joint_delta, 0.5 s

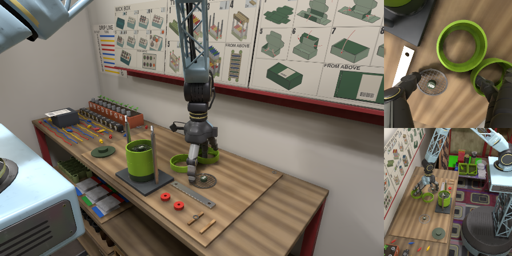R joints 4 48 16 111 -29 24 11, 661 86 823, 1 0 -100, 92 38 0, 126, tips 0 -76 176, 30 125 157, 0 73 178, -30 125 157. Torso joints 557. Base. Camera 81 -400 1275, 69 62 -38, 66 -75 -2

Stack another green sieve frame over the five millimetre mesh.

R515479522497505527472501t500499500i500500500m500500500r500501499 B500500500
